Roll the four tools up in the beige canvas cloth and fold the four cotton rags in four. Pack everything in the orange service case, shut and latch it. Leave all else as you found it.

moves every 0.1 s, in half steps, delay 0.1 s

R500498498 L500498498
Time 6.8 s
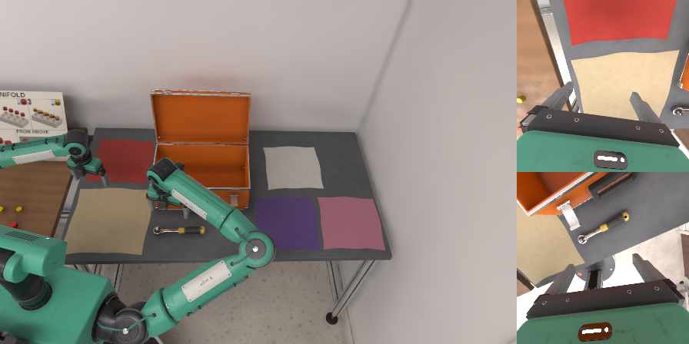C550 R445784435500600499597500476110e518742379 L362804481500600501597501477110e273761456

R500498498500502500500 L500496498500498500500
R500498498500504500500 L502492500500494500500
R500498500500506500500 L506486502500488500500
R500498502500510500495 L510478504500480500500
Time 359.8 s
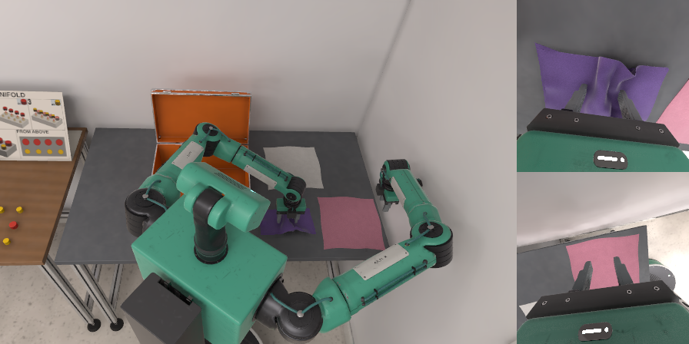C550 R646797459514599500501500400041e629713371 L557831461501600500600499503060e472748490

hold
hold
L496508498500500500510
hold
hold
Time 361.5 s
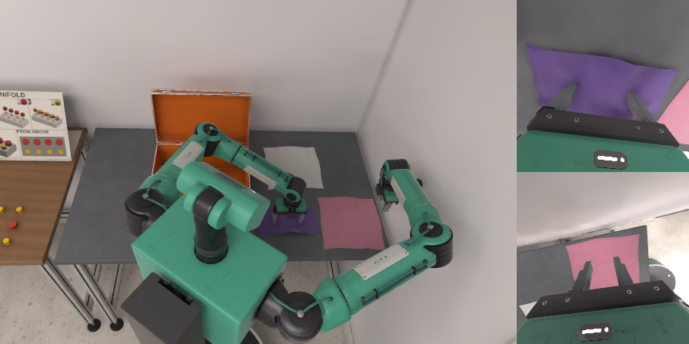C550 R646797460514599500501500400041e629713371 L557831461500600500600500503097e472748490

L496482500
L498480498
L498486496
L498488494500500500493
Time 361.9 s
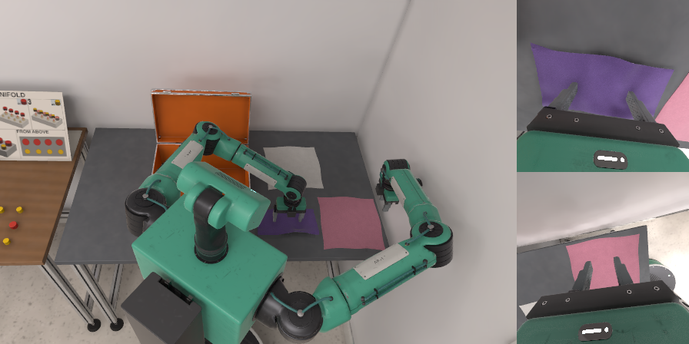C550 R646797460514599500501500400041e629713371 L556828461500600500600500503094e472747491

L498486492e504490500
L498486490500500500497e504490500
L498490492e502494500
L498492496
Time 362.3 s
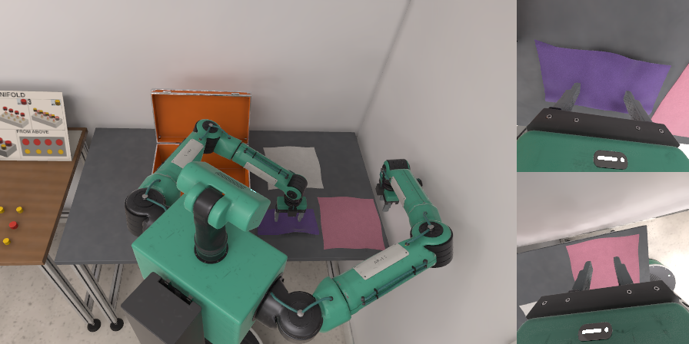C550 R646797460514599500501500400041e629713371 L556826459500600500600500503084e472745491

hold
hold
hold
L498502498
L500506500
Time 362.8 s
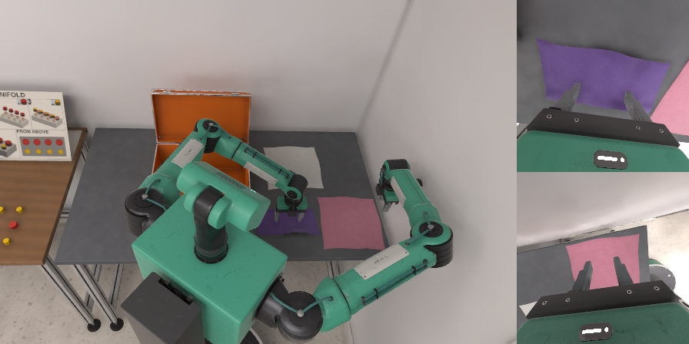C550 R646797460514599500501500400041e629713371 L556825459500600500600500503084e472744491

L500512500500498500500
L500516500500496500500
L498520500500496500500
L498520500500496498500
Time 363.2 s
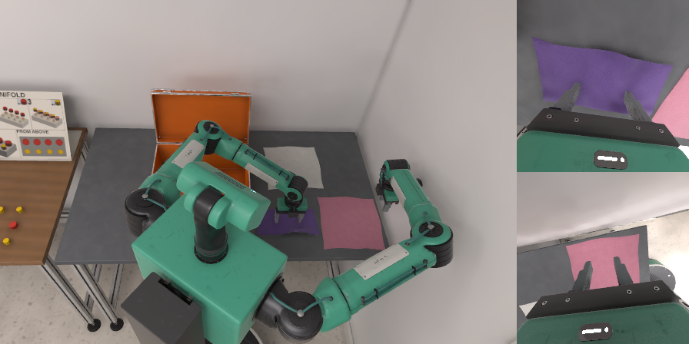C550 R646797460514599500501500400041e629713371 L557828459500600500600500505084e473746490

L498516500
L498510500
L498506500
L498508500
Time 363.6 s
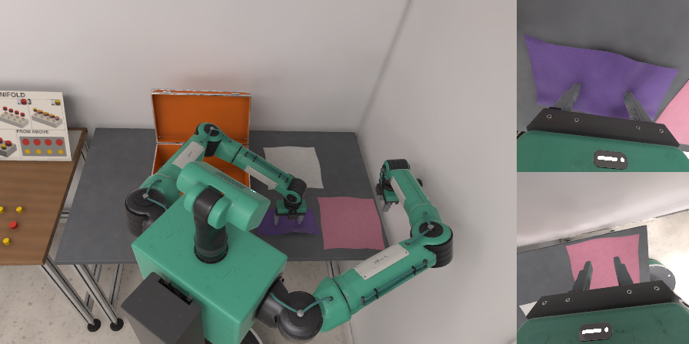C550 R646797460514599500501500400041e629713371 L557831459501600500600499507084e473748490

hold
hold
L498508500500500500490
L498508500500500500490
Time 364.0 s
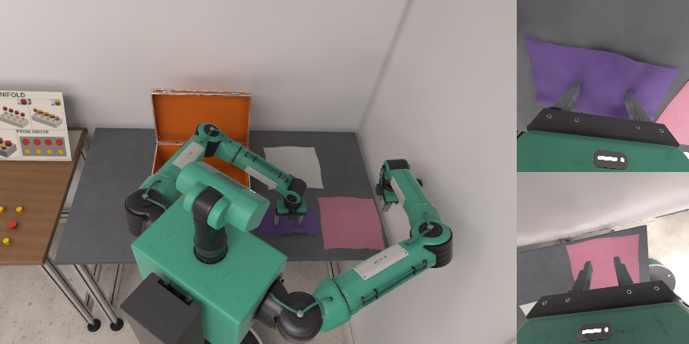C550 R646797459514599500501500400041e629713371 L557831459500600500600500507081e473748490

hold
hold
L496508500500500500494
hold
hold
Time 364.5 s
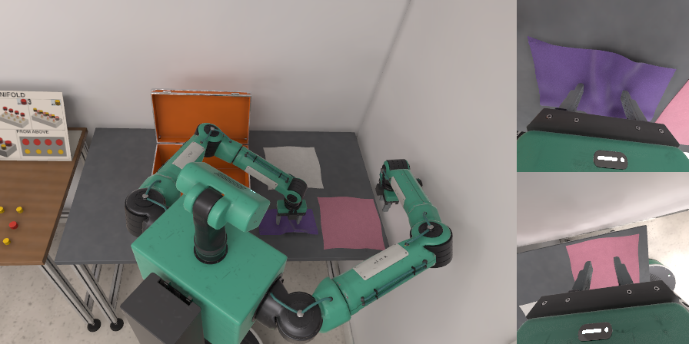C550 R646797459514599500501500400041e629713371 L557831459500600501600500507069e473748490

hold
L496508498498500500491
hold
L496508498500500500500
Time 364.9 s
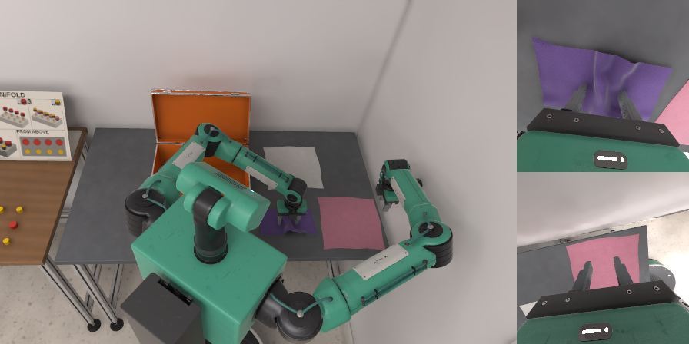C550 R646797459514599500501500400041e629713371 L557831459500600500600500507061e473748490

hold
L496508498500500500493
hold
hold
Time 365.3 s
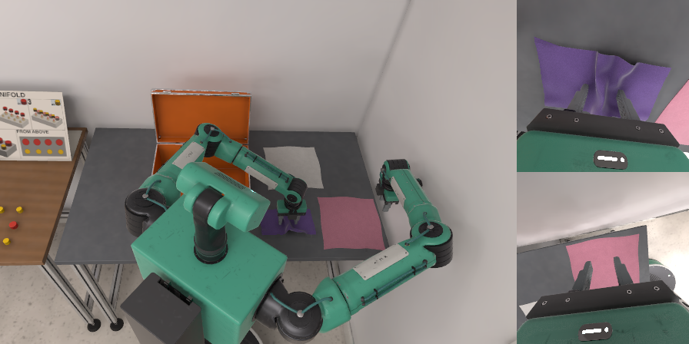C550 R646797459514599500501500400041e629713371 L557831459500600500600500507054e473748490

hold
L496508500500500500492
hold
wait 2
L496508498500500500492
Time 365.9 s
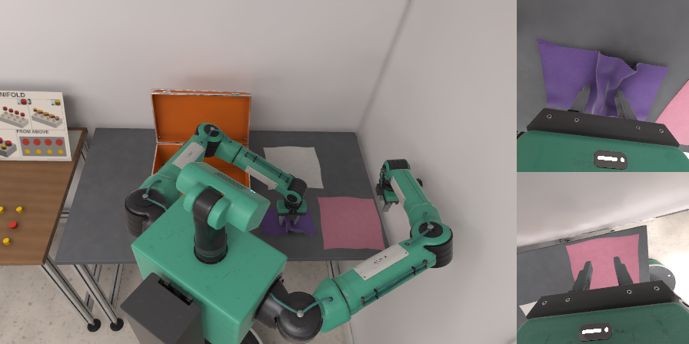C550 R646797459514599501501500400041e629713371 L557831459500600500600500507047e473748490

hold
hold
hold
L496508498498500500492
hold
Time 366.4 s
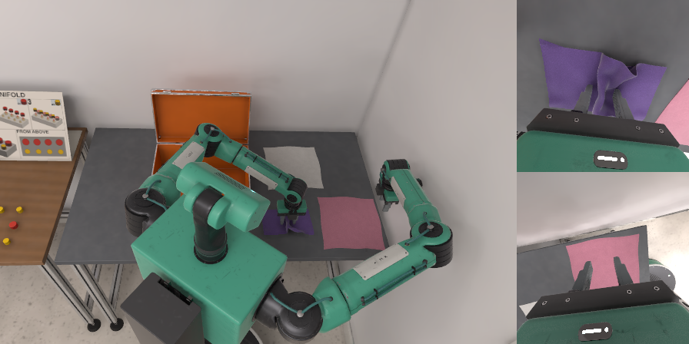C550 R646797460514599500501500400041e629713371 L557831459500600501600500507040e473748490

hold
hold
L496508500500500500493
hold
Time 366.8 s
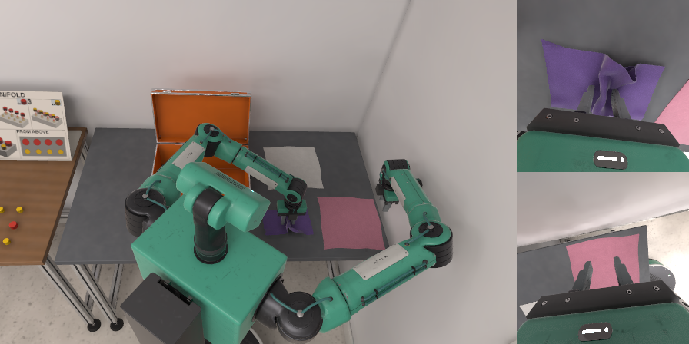C550 R646797459514599500501500400041e629713371 L557831459501600500600499507027e473748490

hold
hold
L496508498500500500490
L496508498500500500490
hold
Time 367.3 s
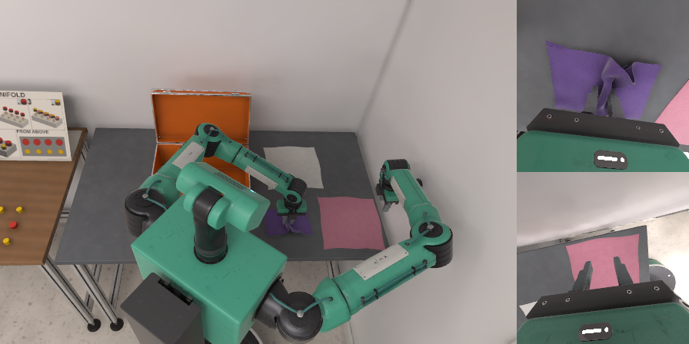C550 R646797460514599500501500400041e629713371 L557831459501600500600499507018e473748490

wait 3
L496508498500500500497
hold
L498510500500502500497
hold
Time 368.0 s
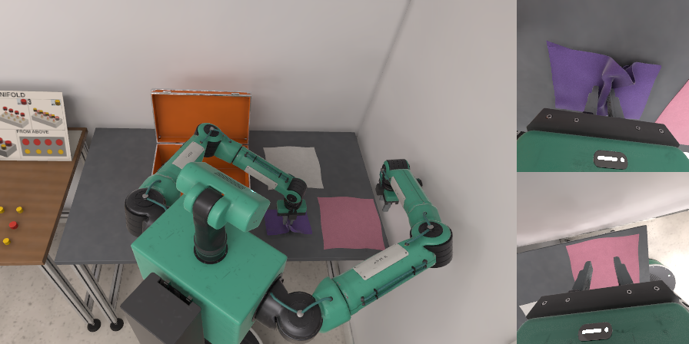C550 R646797460514599500501500400041e629713371 L557831459501600500600499507016e473748490

L496508498500500500497
hold
L498510498500500500497
hold
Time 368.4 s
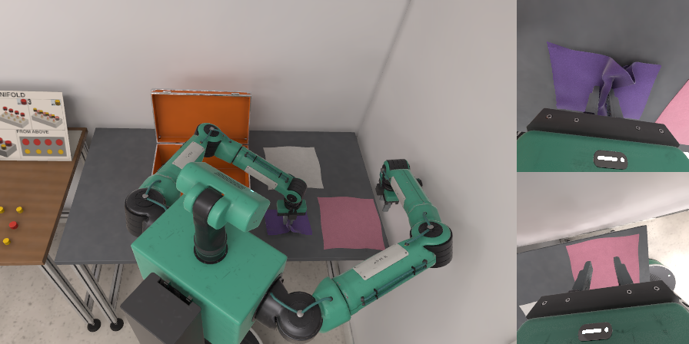C550 R646797460514599500501500400041e629713371 L557831459500600500600500507014e473748490

L496508498500500500497
hold
L498510500498500500497
hold
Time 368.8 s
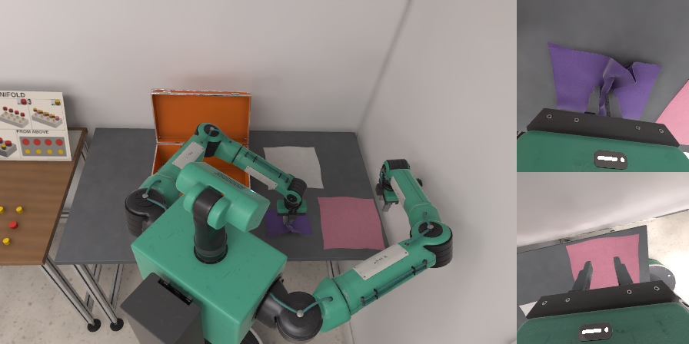C550 R646797460514599500501500400041e629713371 L557831459500600500600500507011e473748490

L496508498500500500500
hold
L498510498500500500497
L496508498500500500507
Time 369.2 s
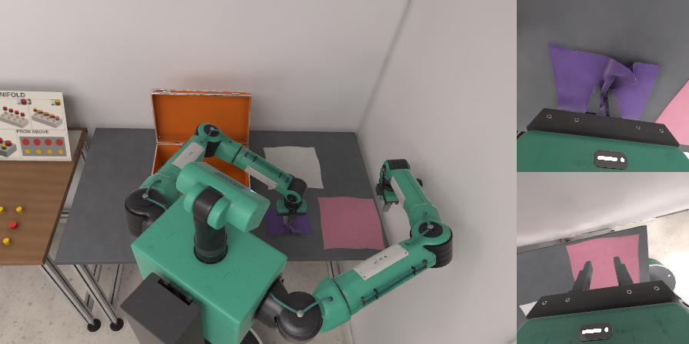C550 R646797460514599500501500400041e629713371 L557831459500600500600500507008e473748490

L496508498500500500497
hold
hold
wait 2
L496508498500500500490
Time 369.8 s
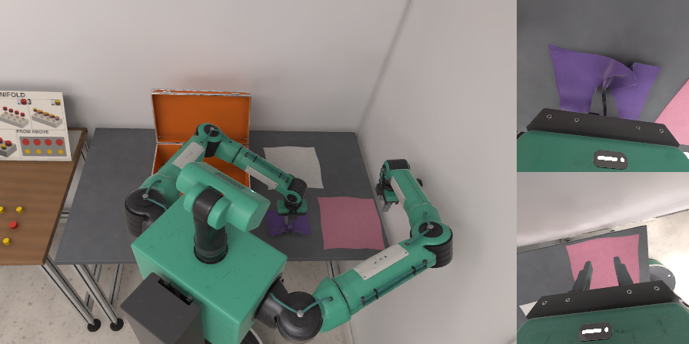C550 R646797459514599500501500400041e629713371 L557831459501600500600499507004e473748490

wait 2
L496506498
L496504498
L496498498
L496490498
L496482500
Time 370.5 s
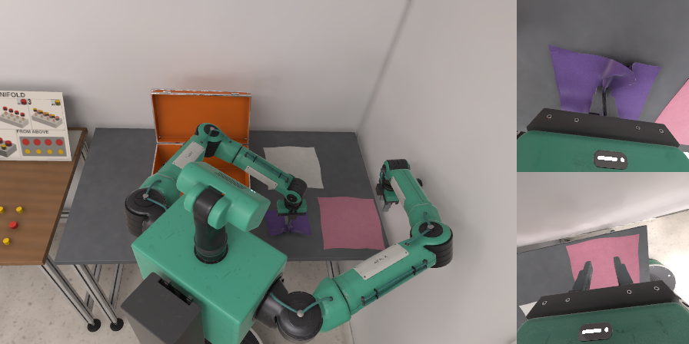C550 R646797460514599500501500400041e629713371 L557831459501600500600499507004e473748490

L496476500
L498478498e502484502
L498482498
L498486498
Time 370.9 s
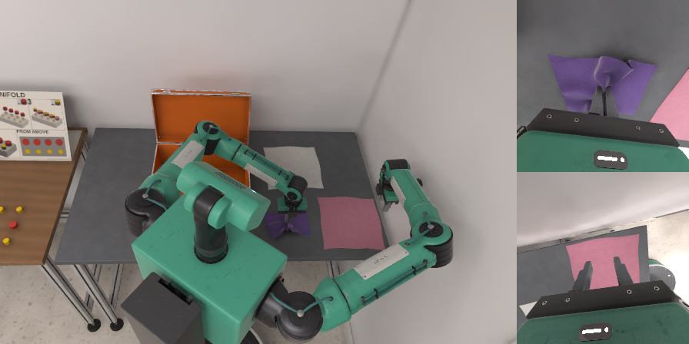C550 R646797460514599500501500400041e629713370 L557827459501600500600499507004e473746490

L498492500
hold
L498498500
hold
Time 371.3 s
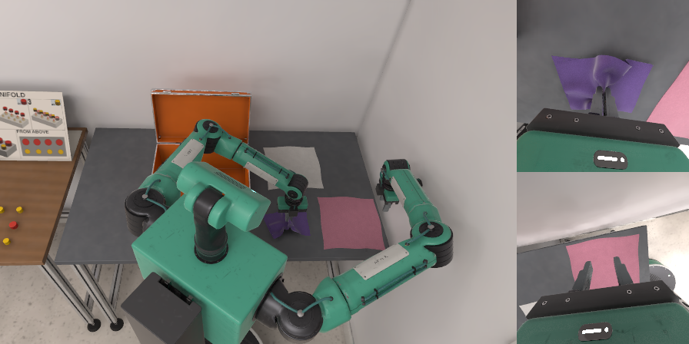C550 R646797460514599500501500400041e629713370 L557825459500600500600500507004e473744491

hold
L498494500500502500507
L498490500
L498486500
L496482500
L496476502
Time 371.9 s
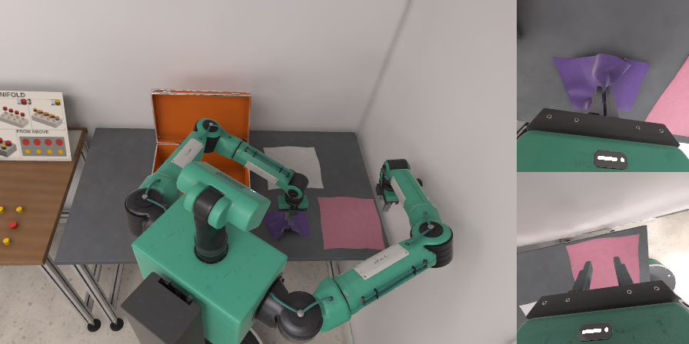C550 R646797460514599500501500400041e629713371 L557823459500600500600500506004e472744491

L498474502
L498476502
L498480502
L498484502
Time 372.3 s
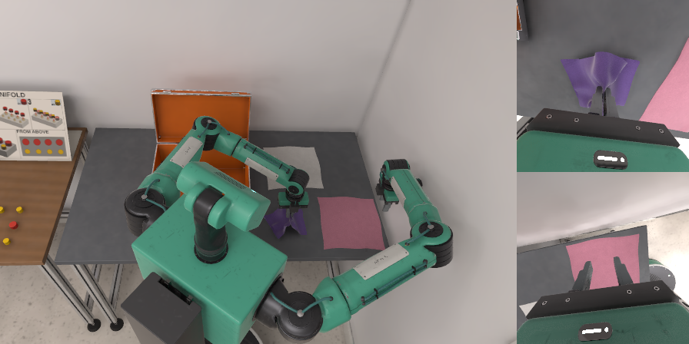C550 R646797460514599500501500400041e629713371 L557819460500600500600500506004e472741491

L498488500
hold
hold
hold
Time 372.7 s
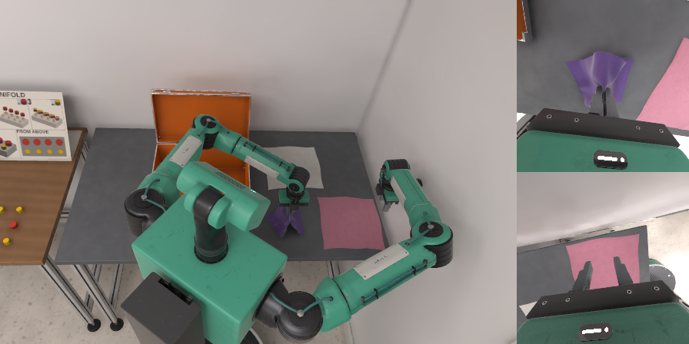C550 R646797460514599500501500400041e629713371 L557816460500600500600500506004e471740492

L498496500
L498490500
L498480500
L496474500
L498468502e500478502
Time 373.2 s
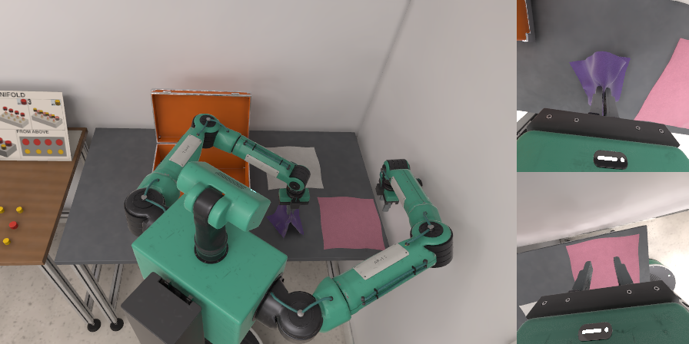C550 R646797460514599500501500400041e629713371 L557813460500600500600500506004e471739492

L498462502
L498460502
L496460504
L494458508
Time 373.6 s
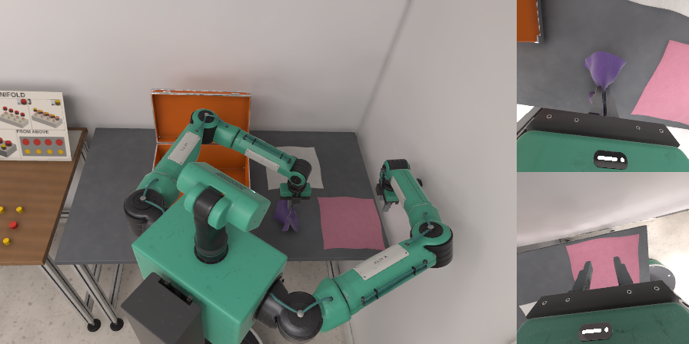C550 R646797460514599500501500400041e629713370 L557806461500600500600500506004e470734492

L492456512
L488454520502500500500
L485450528504502500500
L481448534504502500500
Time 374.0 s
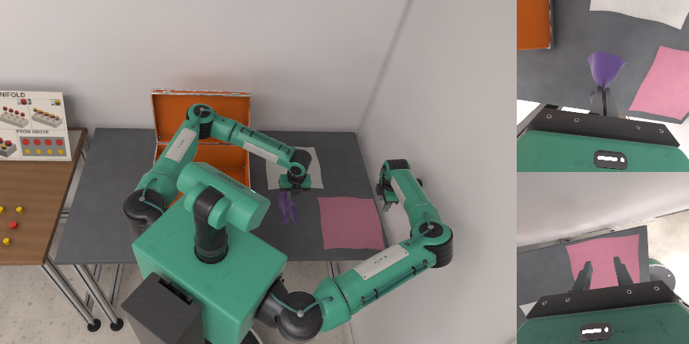C550 R646797460514599500501500400041e629713370 L555796465500600501600500506004e468730493

L479448538504502500500
L477448537504502500500e474470505
L479446540506502500500e476466503
L479446540506504500500e480468502
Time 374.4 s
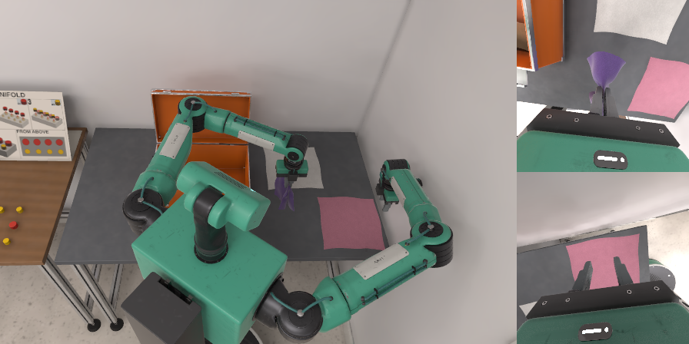C550 R646797460514599500501500400041e629713370 L551784473501600504600499504004e461723495

L479446538
L479444538504502500500
L477448537506502500500
L481454532504502500500
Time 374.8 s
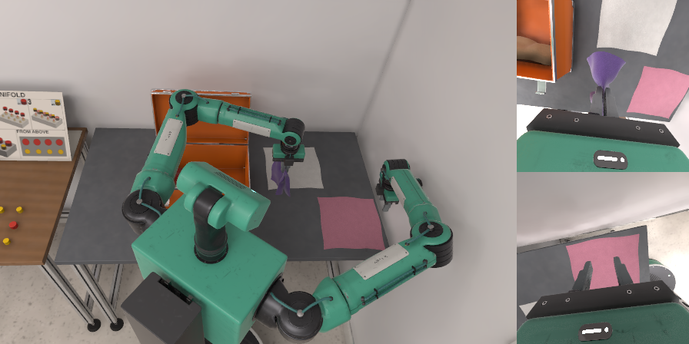C550 R646797460514599500501500400041e629713370 L547773482500600508600499502004e455716495

L483462526504502502500
L490472518
L494482512502502500500
hold
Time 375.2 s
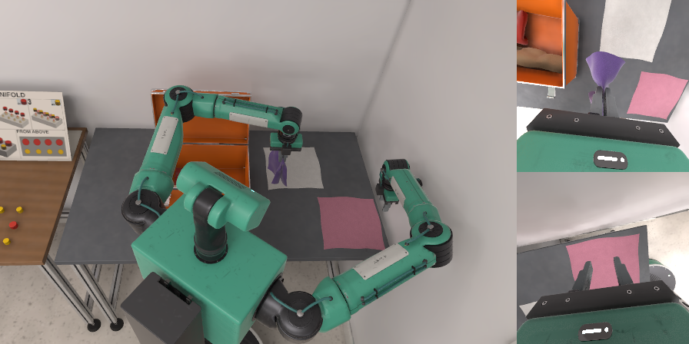C550 R646797460514599500501500400041e629713370 L544766487500599510600500501004e452713495

hold
hold
L498498498
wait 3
L490498502
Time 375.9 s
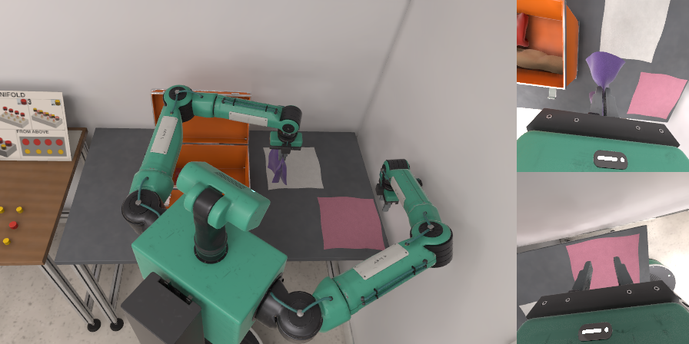C550 R646797460514599500501500400041e629713371 L544765488500599511600500500004e451712495

L482498508
L468496517
L453494525498498500500e458498503
L441494533
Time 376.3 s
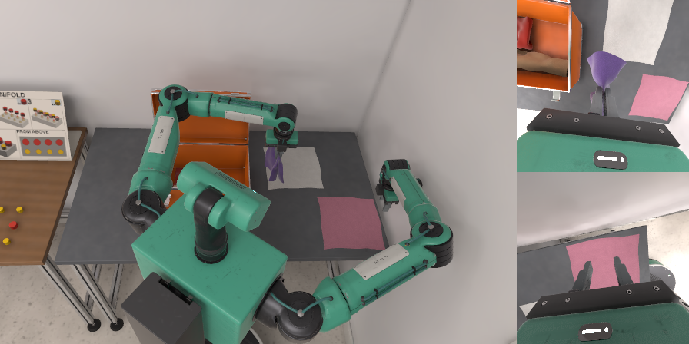C550 R646797460514599500501500400041e629713371 L539765490500599510600500500004e447713496

L435494537
L431492536500498500500
L431492538
L433496538500498500500
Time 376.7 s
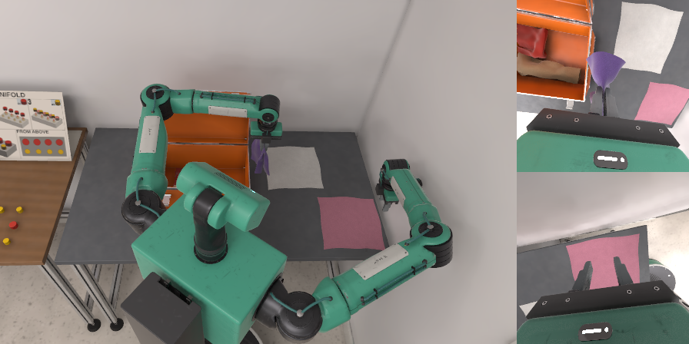C550 R646797460514599500501500400041e629713370 L525764499500600510600500502004e433713496

L435500537e444506495
L443508531e454508495
L453518523498500500500e462512495
L466532515
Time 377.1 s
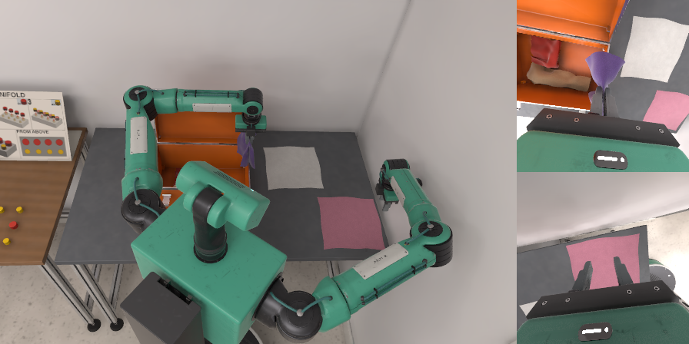C550 R646797460514599500501500400041e629713371 L512765507500600509600499503004e420715495

L474540511
L480546508
L486548504502498498500
L490548500
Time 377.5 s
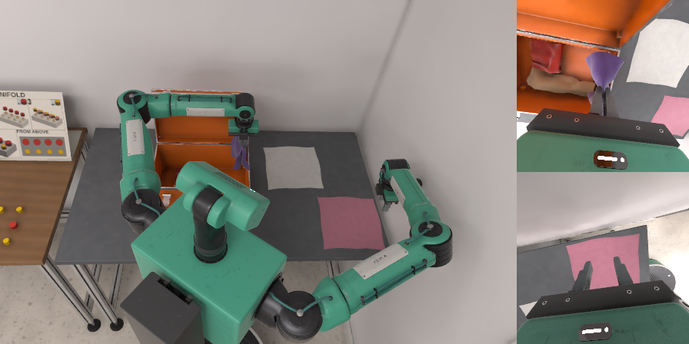C550 R646797460514599500501500400041e629713371 L507775510501600508600499503004e414719494

L494546498500500496500
L498546498
L502544498500500496500e504518502
L502546498500500496500e504516502
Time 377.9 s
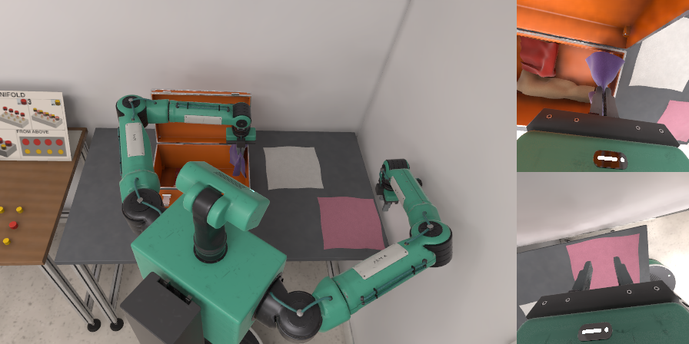C550 R646797460514599500501500400041e629713371 L506786510503600508600497503004e411724494

L500544498500500496500e498514500
L498544498500500494500
L498542498502500494500
L494538498502500494500
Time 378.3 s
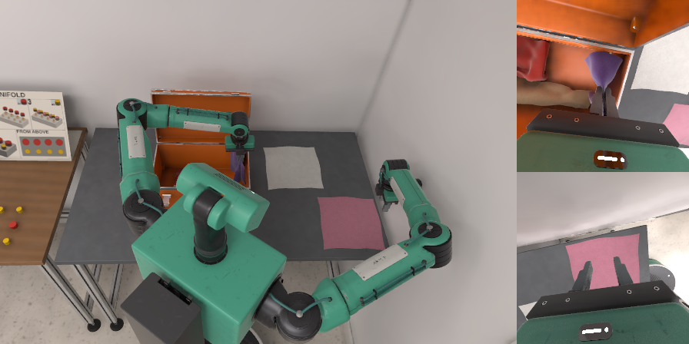C550 R646797460514599500501500400041e629714370 L506796510506599509600493503004e410728494

L488534496500500490500
L482530496500500486500
L478528497500500486500
L476526497500500484500
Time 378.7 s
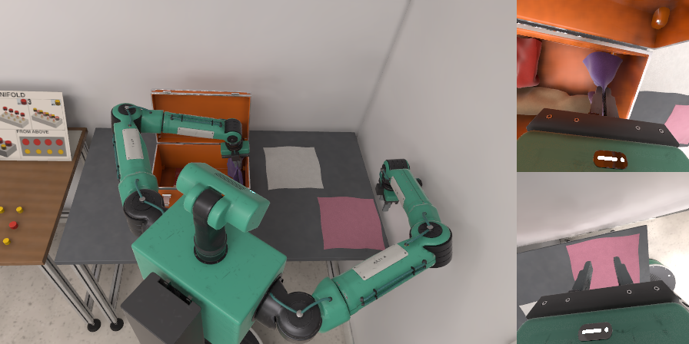C550 R646797460514599500501500400041e629713370 L503804510514599509599485503004e405732492

L476524497500500482500
L476522499500500484500
L476522497498500484500
L478520497500500484500
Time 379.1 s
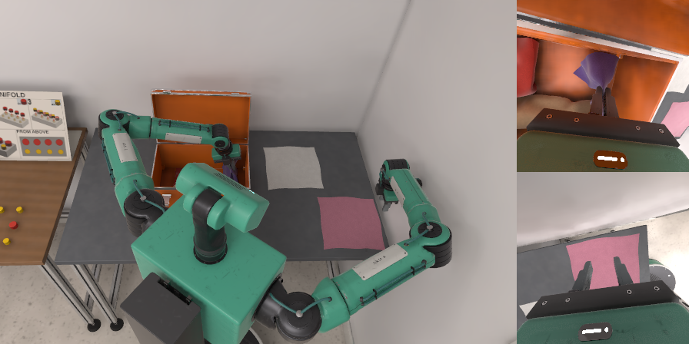C550 R646797460514599500501500400041e629713370 L498810510526596509596473503004e395736488

L476520497500500484500
L476520497500500484500
L478520497500500484500
L478520497500500484500
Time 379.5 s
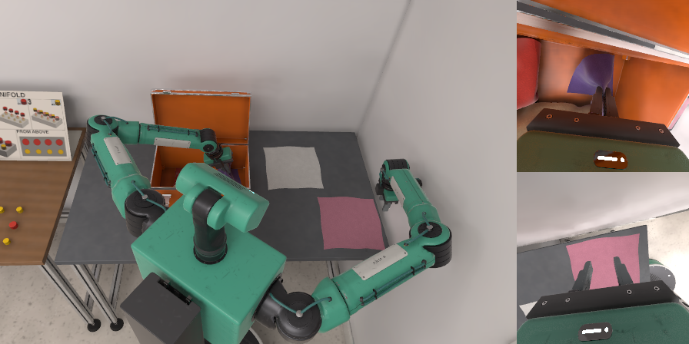C550 R646797460514599500501500400041e629713370 L493815510538592509592462503004e386738483

L478518497500500484500e474502481
L478520497500500484500e478498483
L478518497500500484500
L478518497500500486500
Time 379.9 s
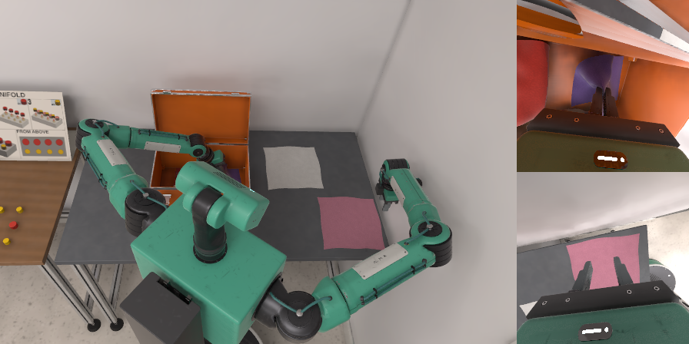C550 R646797460514599500501500400041e629713371 L488820510549587509587451503004e379738478

L480516498500500486500
L482514498500500486500
L482512496500500486500
L482510498500500486500
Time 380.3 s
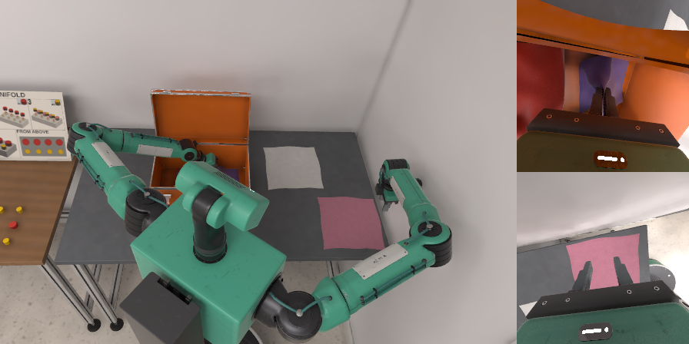C550 R646797460514599500501500400041e629713371 L484823510558581509581441503004e374739474

L482510498500498486500
L484510498500498488500
L486508498500500490500
L492504498500500492500
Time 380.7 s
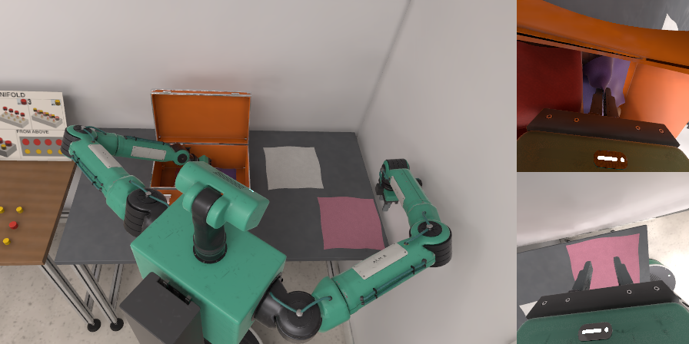C550 R646797460514599500501500400041e629713371 L480826510566575509575434503004e370739471

L496502498
L498500498500500498500
hold
hold
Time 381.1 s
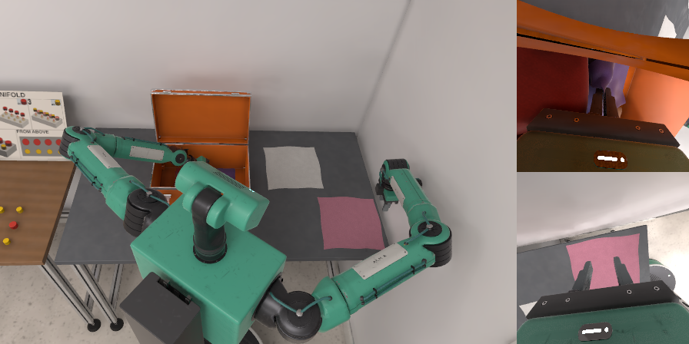C550 R646797460514599500501500400041e629713371 L479827510568572509573431503004e369739470

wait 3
L502496496
hold
L502498496
hold
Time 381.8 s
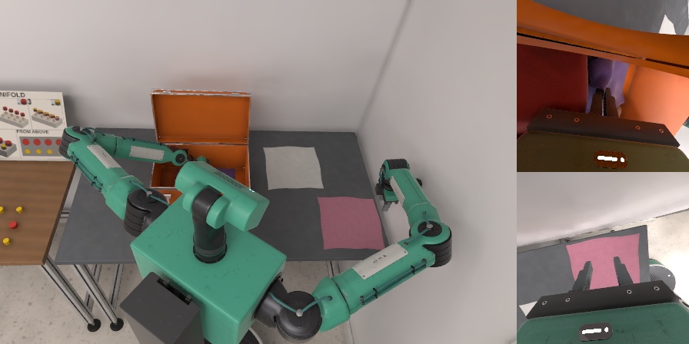C550 R646797460514599500501500400041e629713371 L479827510568572509573431503004e369739470

hold
L502494498500500502500
L504492498500500504500
L508486496500500508500
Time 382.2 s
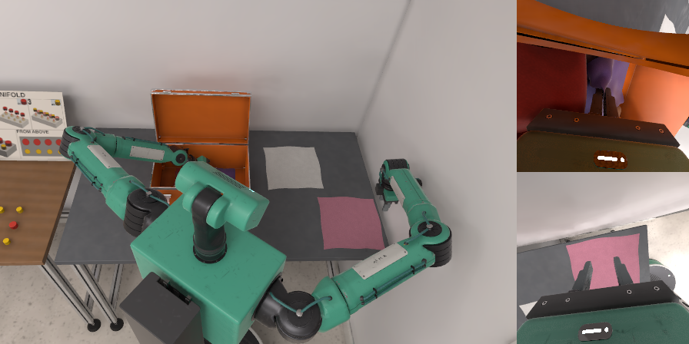C550 R646797460514599500501500400041e629713371 L480826510568573509573432503004e369739470

L512480496500500512500
L516474496502500516500
L518472496502502518500
L518470498500500518500
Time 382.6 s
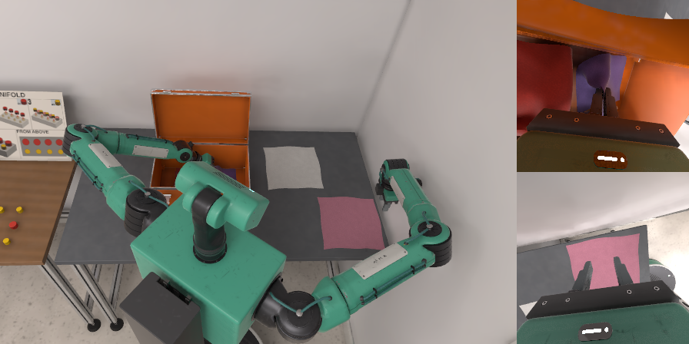C550 R646797460514599500501500400041e629713371 L482822509560580509580440503004e371738471

L518468498500500518500
L518466496502500518500
L516466498502500518500
L518466498502498520500
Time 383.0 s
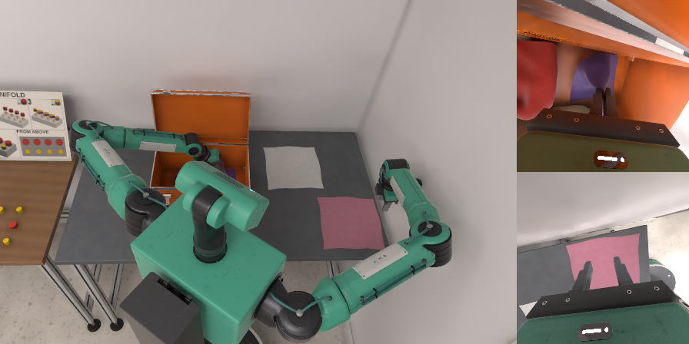C550 R646797460514599500501500400041e629713371 L486815510548587510587451503004e375737475

L520462498504498520500
L520462498506500520500e537484529
L518460500506500520500
L520460500506498520500
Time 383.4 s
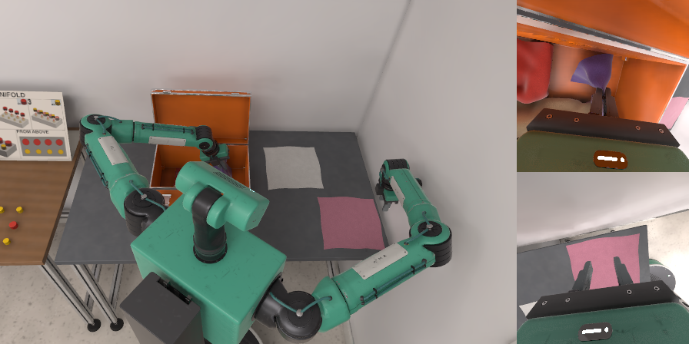C550 R646797460514599500501500400041e629713371 L490807510534593513594465502004e382735480

L520460500506498520500
L520464500506498518500
L522470501506498516500
L528476499506500512500
